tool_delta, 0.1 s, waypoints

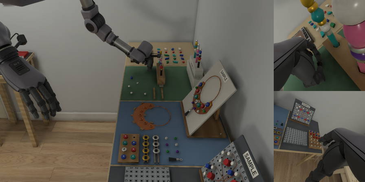R -275 403 551, 0 100 0, 87 0 -49, 96, tips 15 -12 123, 26 105 124, 5 106 125, -16 106 122, -40 102 103. L 74 765 1409, 1 100 3, -17 3 -99, 4, tips 16 -32 108, 22 -58 110, 5 -43 71, -11 -40 63, -27 -38 56. Base. Camera 777, -1 55 83, 100 1 0

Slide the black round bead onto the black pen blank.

R500500501 L505504442501500510497t501497499i499504499m500500496r500499497l500499498 B500500500
